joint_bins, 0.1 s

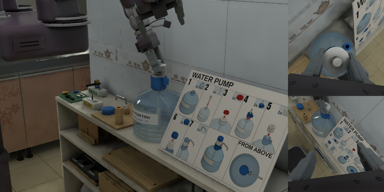R joints 58 -7 36 132 69 47 -5, 299 -281 452, 56 39 -73, 80 -48 36, 94. L joints -20 34 50 70 68 15 83, 490 -29 263, 24 -34 -91, -80 -60 2, 52. Torso joints 933. Base. Camera -337 -1069 583, 56 77 -31, 81 -59 -1

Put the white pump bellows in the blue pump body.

128 128 128 128 128 128 128 255 128 128 128 128 128 128 128 192 128 128 128 128
